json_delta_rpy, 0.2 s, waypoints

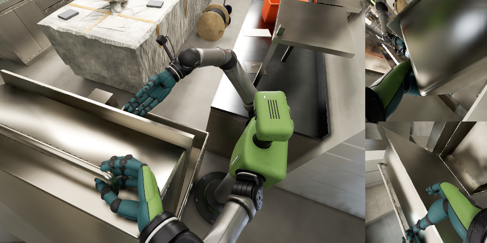R 497 185 1615, 10 97 24, 59 14 -79, 96, tips 15 -12 123, 21 105 124, 6 101 127, -12 106 122, -28 105 102. L 420 430 1673, 99 14 -3, -12 91 39, 0, tips 16 -46 121, 24 -53 124, 5 -48 122, -12 -71 121, -27 -53 109. Camera 252 448 2007, 19 -51 -84, -93 -36 0

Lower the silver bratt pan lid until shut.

{"right": {"position": {"x": 1.6, "y": -98.4, "z": -28.8}, "rotation": {"roll": 0.4, "pitch": 3.9, "yaw": -0.7}, "thumb": {"thumb_x": -0.2, "thumb_y": 0.3, "thumb_z": 0.1}, "index": {"index_x": 0.4, "index_y": 0.8, "index_z": -0.4}, "middle": {"middle_x": -1.3, "middle_y": 4.5, "middle_z": -1.0}, "ring": {"ring_x": 0.1, "ring_y": -0.6, "ring_z": 0.2}, "little": {"little_x": 0.0, "little_y": -0.2, "little_z": 0.1}}, "left": {"position": {"x": -3.5, "y": -113.7, "z": -21.0}, "rotation": {"roll": 8.3, "pitch": 1.1, "yaw": -2.4}, "thumb": {"thumb_x": 3.0, "thumb_y": -24.6, "thumb_z": -13.0}, "index": {"index_x": -3.6, "index_y": 13.3, "index_z": -5.9}, "middle": {"middle_x": 0.1, "middle_y": 0.6, "middle_z": -0.8}, "ring": {"ring_x": 0.0, "ring_y": 4.2, "ring_z": 0.0}, "little": {"little_x": -0.4, "little_y": -0.7, "little_z": 0.0}}}
